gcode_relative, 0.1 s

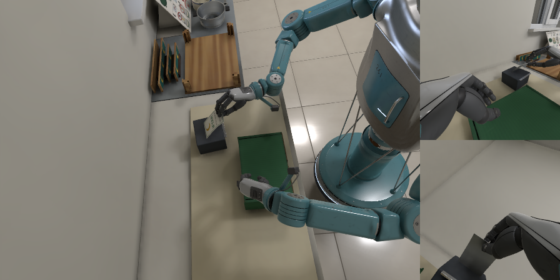R 681 -81 167, 81 25 -53, 55 -1 84, 0, tips 15 41 124, 21 52 125, 4 52 125. L 629 185 156, -19 -59 -79, -95 31 0, 18, tips 15 -31 124, 21 -63 126, 4 -63 125. Base. Camera 694 521 1001, 5 -52 -85, -97 18 -16

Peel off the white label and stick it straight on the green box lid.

T1 G91 G1 X1.2 Y-0.8 Z10.9
T2 G91 G1 X0.0 Y0.0 Z0.0 A0.0 B0.0 C0.0 S17.5
